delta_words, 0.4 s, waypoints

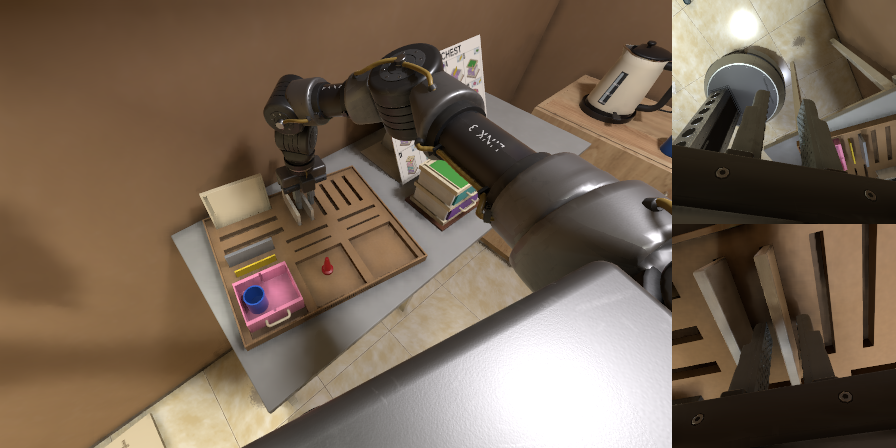R -82 596 532, 0 100 0, 88 0 47, 23. L -496 294 80, 0 100 0, 9 0 100, 26. Base. Camera 641, 0 79 61, 100 0 0

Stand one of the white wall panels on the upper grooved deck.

R up 1 tipaway 0 close 23 L near 1 tipaway 0 B500500500
